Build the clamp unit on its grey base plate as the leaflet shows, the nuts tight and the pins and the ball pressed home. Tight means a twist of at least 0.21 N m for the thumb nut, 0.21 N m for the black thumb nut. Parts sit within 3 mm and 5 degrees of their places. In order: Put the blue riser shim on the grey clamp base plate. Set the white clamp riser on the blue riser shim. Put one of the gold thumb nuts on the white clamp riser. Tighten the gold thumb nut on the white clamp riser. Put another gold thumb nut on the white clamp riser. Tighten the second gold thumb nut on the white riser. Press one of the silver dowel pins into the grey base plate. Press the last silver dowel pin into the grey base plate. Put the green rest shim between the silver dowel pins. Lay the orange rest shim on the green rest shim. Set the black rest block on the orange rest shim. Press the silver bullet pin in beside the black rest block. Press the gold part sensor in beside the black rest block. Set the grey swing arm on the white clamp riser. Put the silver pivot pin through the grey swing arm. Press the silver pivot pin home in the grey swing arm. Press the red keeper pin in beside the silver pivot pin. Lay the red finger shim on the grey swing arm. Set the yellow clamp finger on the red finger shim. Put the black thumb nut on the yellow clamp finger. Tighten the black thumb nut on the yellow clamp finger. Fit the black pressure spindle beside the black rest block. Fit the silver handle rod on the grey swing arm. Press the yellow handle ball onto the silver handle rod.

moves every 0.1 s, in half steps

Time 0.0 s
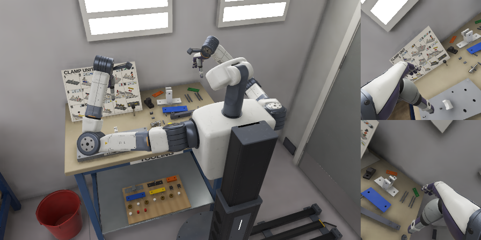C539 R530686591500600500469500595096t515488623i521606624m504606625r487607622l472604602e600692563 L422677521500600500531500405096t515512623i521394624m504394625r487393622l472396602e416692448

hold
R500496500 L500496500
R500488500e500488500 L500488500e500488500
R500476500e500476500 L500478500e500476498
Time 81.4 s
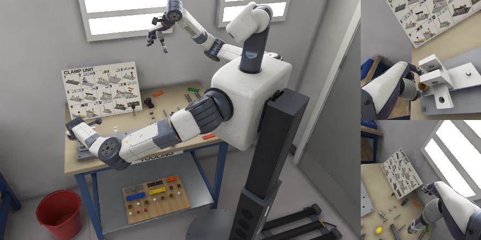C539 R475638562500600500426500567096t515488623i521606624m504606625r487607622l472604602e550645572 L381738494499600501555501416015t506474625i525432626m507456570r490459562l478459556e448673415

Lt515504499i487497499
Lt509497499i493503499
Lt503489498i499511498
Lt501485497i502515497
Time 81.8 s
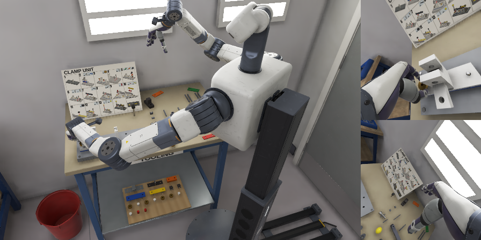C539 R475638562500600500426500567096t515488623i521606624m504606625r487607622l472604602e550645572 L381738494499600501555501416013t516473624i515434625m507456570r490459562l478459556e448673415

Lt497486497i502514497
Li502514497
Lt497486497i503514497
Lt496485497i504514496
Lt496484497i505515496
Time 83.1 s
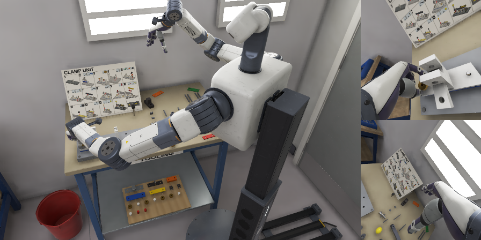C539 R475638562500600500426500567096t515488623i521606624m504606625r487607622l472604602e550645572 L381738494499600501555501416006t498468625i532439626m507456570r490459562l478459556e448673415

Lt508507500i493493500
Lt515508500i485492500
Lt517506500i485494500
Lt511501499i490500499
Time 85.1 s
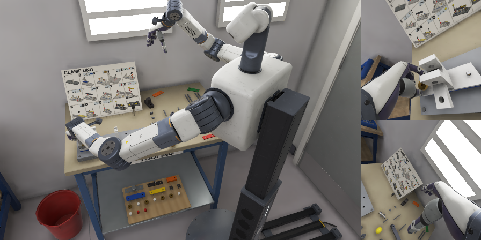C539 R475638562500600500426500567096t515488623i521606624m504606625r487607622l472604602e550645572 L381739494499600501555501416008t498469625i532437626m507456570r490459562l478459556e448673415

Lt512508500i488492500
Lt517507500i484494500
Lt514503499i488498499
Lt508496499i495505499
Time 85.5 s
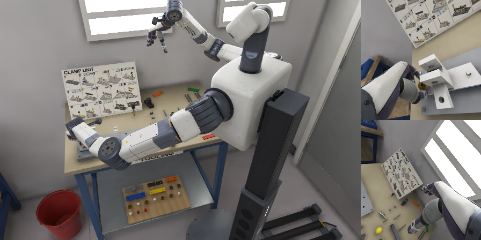C539 R475638562500600500426500567096t515488623i521606624m504606625r487607622l472604602e550645572 L381739494499600501555501416018t515476625i516430626m507456570r490459562l478459556e448673415

Lt503488498i500512498
Lt500485497i501515497
Lt497486497i502514497
Lt497486497
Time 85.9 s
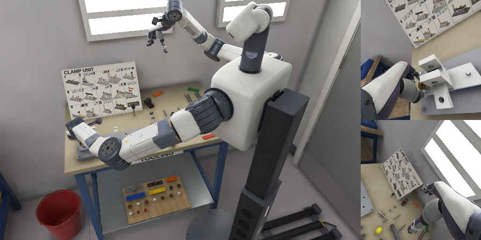C539 R475638562500600500426500567096t515488623i521606624m504606625r487607622l472604602e550645572 L381738494499600501555501416013t516473624i515434625m507456570r490459562l478459556e448673415

Lt496486497i503514496
Lt496485497i504514496
Lt495484497i505515496
Lt496483497i505515496
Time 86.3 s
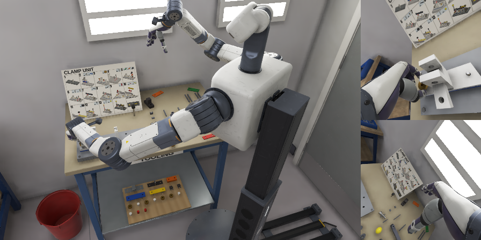C539 R476638562500600500426500567096t515488623i521606624m504606625r487607622l472604602e550645572 L381738494499600501555501416012t511472625i520435626m507456570r490459562l478459556e448673415

Lt497482497i503516496
Lt499482497i501516496
Lt502482497i500516495
Lt496497499i504503499
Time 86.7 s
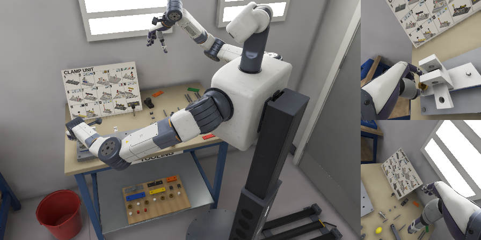C539 R475638562500600500426500567096t515488623i521606624m504606625r487607622l472604602e550645572 L381738494499600501555501416004t502467625i529439626m507456570r490459562l478459556e448673415

Lt495501500i504500500
Lt496503500i503498500
Lt502505500i499495500
Lt509508500i491492500
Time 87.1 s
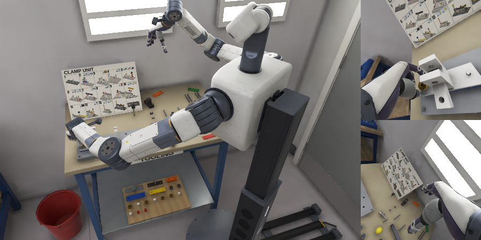C539 R475638562500600500426500567096t515488623i521606624m504606625r487607622l472604602e550645572 L381739494499600501555501416008t498469624i532437625m507456570r490459562l478459556e448673415

Lt516508500i485492500
Lt516506500i486495500
Lt510499499i492502499
Lt504491498i498510498
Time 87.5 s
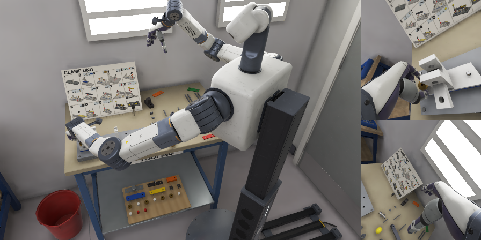C539 R475638562500600500426500567096t515488623i521606624m504606625r487607622l472604602e550645572 L381739494499600501555501416017t517475624i515431625m507456570r490459562l478459556e448673415

Lt501485497i501515497
Lt498486497i502514497
Lt497486497i502514497
Lt497486497i503514497
Lt497486497i504514496
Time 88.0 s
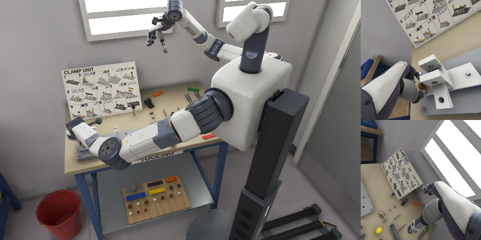C539 R476638562500600500426500567096t515488623i521606624m504606625r487607622l472604602e550645572 L381738495499600501555501416013t515473624i516434626m507456570r490459562l478459556e448673415

Lt496484497i505514496
Lt496483497i504515496
Lt497482497i503516496
Lt499482497i502516496
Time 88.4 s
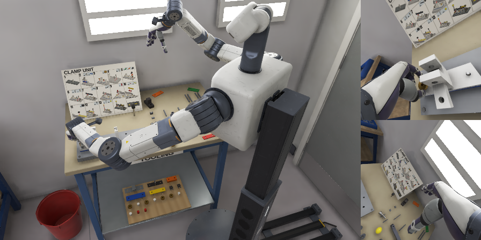C539 R476638562500600500426500567096t515488623i521606624m504606625r487607622l472604602e550645572 L381738494499600501555501416010t507471625i524436626m507456570r490459562l478459556e448673415

Lt500482497i500516495
Lt496496500i503503500
Lt495499500i503500500
Lt495502500i504499500
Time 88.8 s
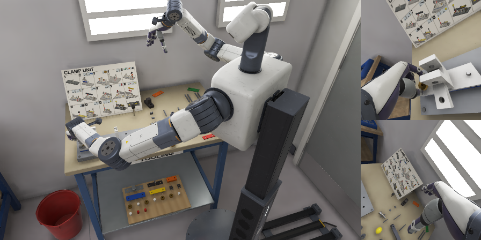C539 R475638562500600500426500567096t515488623i521606624m504606625r487607622l472604602e550645572 L381738494499600501555501416005t500467625i530439626m507456570r490459562l478459556e448673415

Lt499504500i501497500
Lt507507500i495493500
Lt514508500i487492500
Lt517507500i484494500
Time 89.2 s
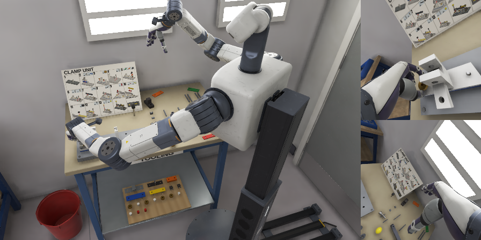C539 R475638562500600500426500567096t515488623i521606624m504606625r487607622l472604602e550645572 L381739494499600501555501416014t505473625i526432626m507456570r490459562l478459556e448673415

Lt513502499i489499499
Lt507494499i496507499
Lt502487498i501513498
Lt500485497i502515497
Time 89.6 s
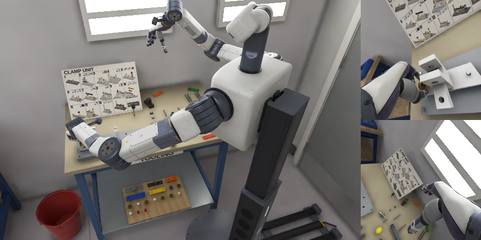C539 R475638562500600500426500567096t515488623i521606624m504606625r487607622l472604602e550645572 L381739494499600501555501416014t517473624i515434626m507456570r490459562l478459556e448673415

Lt497486497
Lt496486497i502514496
Li503514496
Lt496485497i505514496
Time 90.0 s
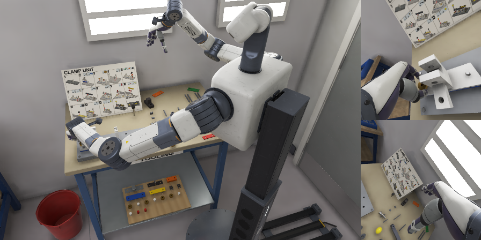C539 R476638562500600500426500567096t515488623i521606624m504606625r487607622l472604602e550645572 L381738495499600501555501416013t514473625i517434626m507456570r490459562l478459556e448673415

Lt495484497i505515496
Lt496483497i505516496
Lt497482497
Lt500482497i501516496
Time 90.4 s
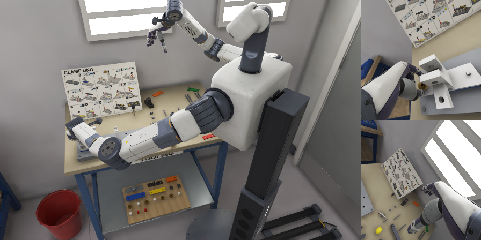C539 R476638562500600500426500567096t515488623i521606624m504606625r487607622l472604602e550645572 L381738494499600501555501416008t504469625i527438626m507456570r490459562l478459556e448673415

Lt502483497i498516495
Lt496498500i503502500
Lt495501500i504498500
Lt497503500i503497500
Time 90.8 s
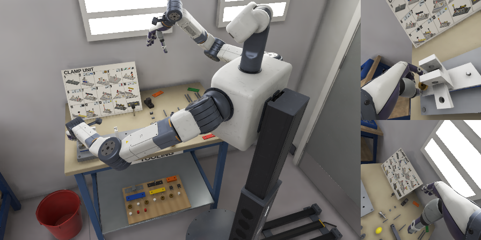C539 R475638562500600500426500567096t515488623i521606624m504606625r487607622l472604602e550645572 L381738494499600501555501416005t499467625i531439626m507456570r490459562l478459556e448673415

L500502500t503506500i498494500
Lt511508500i490492500
Lt517508500i484493500
Lt515504499i486497499
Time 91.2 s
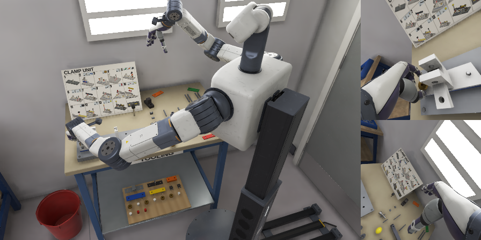C539 R475638562500600500426500567096t515488623i521606624m504606625r487607622l472604602e550645572 L381739494499600501555501416018t512476625i519430626m507456570r490459562l478459556e448673415

Lt509497499i493504499
Lt503489498i499511498
Lt501485497i502515497
Lt497486497i502514497
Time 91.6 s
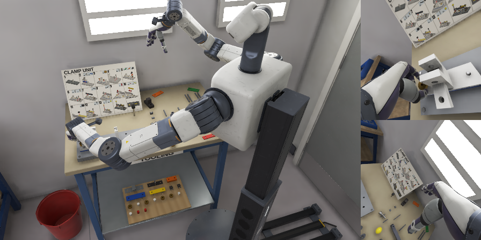C539 R475638562500600500426500567096t515488623i521606624m504606625r487607622l472604602e550645572 L381739494499600501555501416013t517473624i515434625m507456570r490459562l478459556e448673415

Li502514497
Lt497486497i503514496
Lt496485497i504514496
Lt496484497i505515496
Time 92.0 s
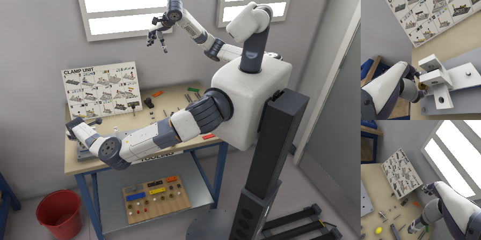C539 R476638562500600500426500567096t515488623i521606624m504606625r487607622l472604602e550645572 L381739495499600501555501416013t513473625i519435626m507456570r490459562l478459556e448673415

Lt496483497i505515496
Lt497482497i503516496
Lt499482497i501516496
Lt501482497i499516495
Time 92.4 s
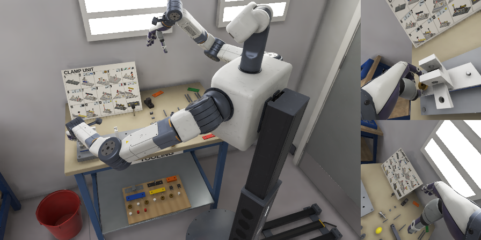C539 R476638562500600500426500567096t515488623i521606624m504606625r487607622l472604602e550645572 L381739494499600501555501416007t504469625i527438626m507456570r490459562l478459556e448673415

Lt496496499i503503499
Lt495500500i504500500
Lt496502500i504498500
Lt500504500i500496500
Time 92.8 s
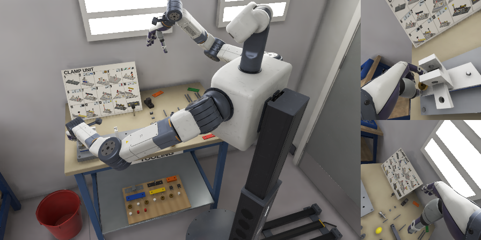C539 R475638562500600500426500567096t515488623i521606624m504606625r487607622l472604602e550645572 L381739494499600501555501416007t498468625i532438626m507456570r490459562l478459556e448673415

Lt508507500i493493500
Lt515508500i486492500
Lt517506500i485495500
Lt511501499i490500499
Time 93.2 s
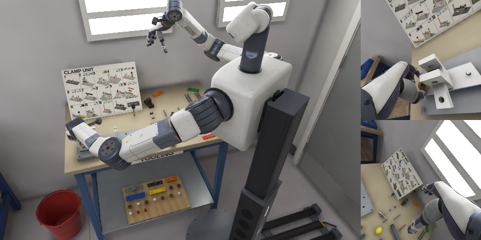C539 R475638562500600500426500567096t515488623i521606624m504606625r487607622l472604602e550645572 L381739494499600501555501416019t515476625i517430626m507456570r490459562l478459556e448673415

Lt505493499i497508499
Lt501486498i501514498
Lt501485497i502515497
Lt497486497
Li502514496
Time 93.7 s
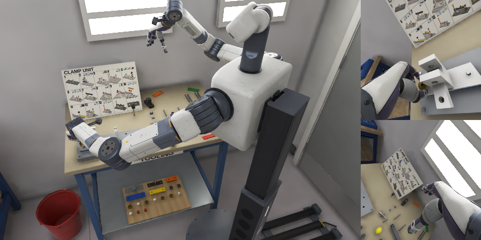C539 R475638562500600500426500567096t515488623i521606624m504606625r487607622l472604602e550645572 L381739494499600501555501416013t516473625i515434626m507456570r490459562l478459556e448673415

Lt496486497i504514496
Lt496485497i505514496
Lt495484497i505515496
Lt496482497i503516496
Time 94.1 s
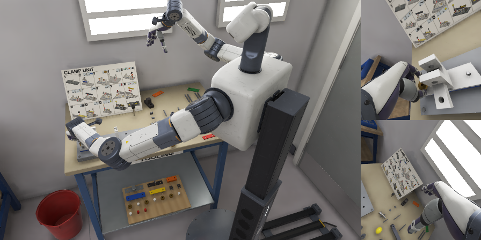C539 R476638562500600500426500567096t515488623i521606624m504606625r487607622l472604602e550645572 L381739494499600501555501416012t510472625i521435626m507456570r490459562l478459556e448673415

Lt498482497i502516496
Lt500482497i500516495
Li499516495
Lt496498500i504501500
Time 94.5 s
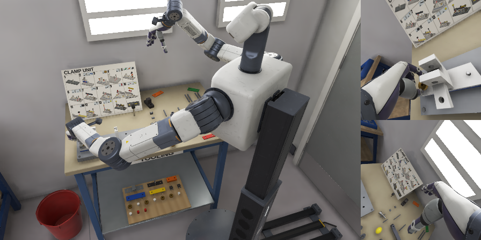C539 R475638562500600500426500567096t515488623i521606624m504606625r487607622l472604602e550645572 L381739494499600501555501416005t502467625i528439626m507456570r490459562l478459556e448673415

Lt495502500i505499500
Lt497504500i502497500
Lt504507500i496494500
Lt512508500i488492500
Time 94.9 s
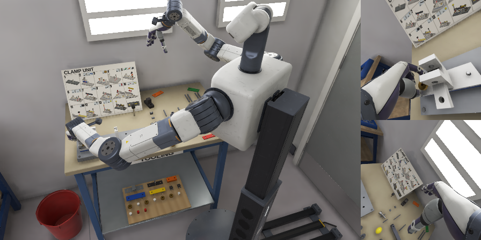C539 R475638562500600500426500567096t515488623i521606624m504606625r487607622l472604602e550645572 L381739494499600501555501416010t499470625i531436626m507456570r490459562l478459556e448673415

Lt517507500i484493500
Lt514503499i488498499
Lt508496499i495505499
Lt503488498i500512498
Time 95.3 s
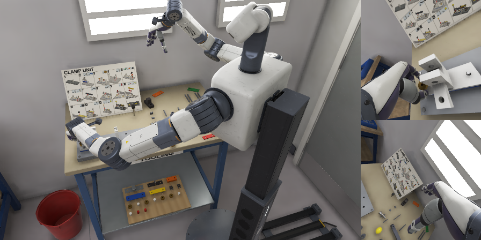C539 R475638562500600500426500567096t515488623i521606624m504606625r487607622l472604602e550645572 L381739494499600501555501416017t517475624i515432625m507456570r490459562l478459556e448673415

Lt501485497i502515497
Lt497486497
Li502514497
Lt497486497i503514497
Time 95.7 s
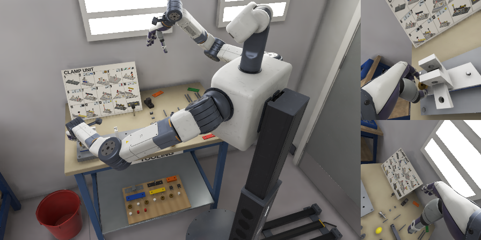C539 R475638562500600500426500567096t515488623i521606624m504606625r487607622l472604602e550645572 L381739494499600501555501416013t515473624i516434625m507456570r490459562l478459556e448673415

Lt496485497i504514496
Lt496484497i505515496
Lt496483497
Lt497482497i503516496
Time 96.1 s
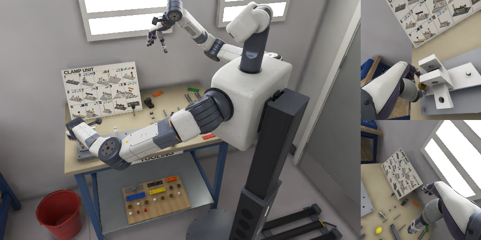C539 R476638562500600500426500567096t515488623i521606624m504606625r487607622l472604602e550645572 L381738494499600501555501416011t509472625i523436626m507456570r490459562l478459556e448673415

Lt499482497i501516495
Lt501482497i500516495
Lt496497500i503502500
Lt495501500i504499500
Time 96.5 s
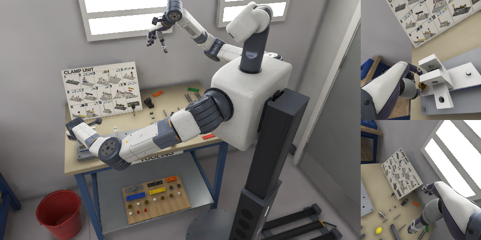C539 R475638562500600500426500567096t515488623i521606624m504606625r487607622l472604602e550645572 L381739494499600501555501416004t502467625i529439625m507456570r490459562l478459556e448673415

Lt496503500i503498500
Lt502505500i499495500
Lt509508500i491492500
Lt516508500i485493500
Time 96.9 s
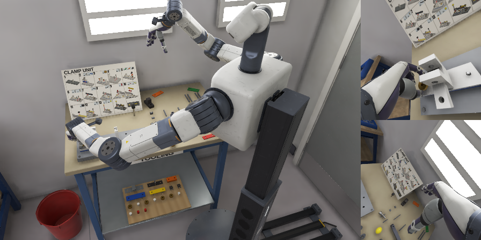C539 R475638562500600500426500567096t515488623i521606624m504606625r487607622l472604602e550645572 L381739494499600501555501416012t502472625i529434626m507456570r490459562l478459556e448673415

Lt516506500i486495500
Lt510499499i492502499
Lt504491498i498510498
Lt501485497i501515497
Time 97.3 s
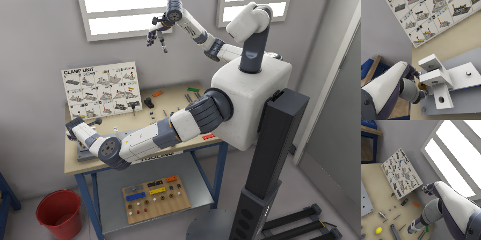C539 R475638562500600500426500567096t515488623i521606624m504606625r487607622l472604602e550645572 L381739494499600501555501416015t517474624i515433625m507456570r490459562l478459556e448673415

Lt498486497i502514497
Lt497486497i502514497
Lt497486497
Lt497486497i504514496
